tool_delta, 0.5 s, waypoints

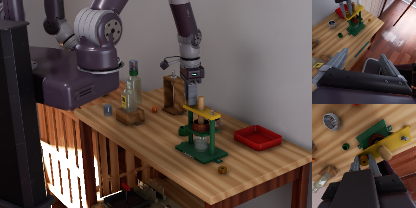R 101 633 1687, 1 100 2, 23 2 -97, 28. L -205 527 1673, 64 73 -23, -40 7 -91, 94. Base. Camera 813, -1 36 93, 100 3 0

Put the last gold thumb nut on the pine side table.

R500500500499500373472 L500500500500500500500 B500500500
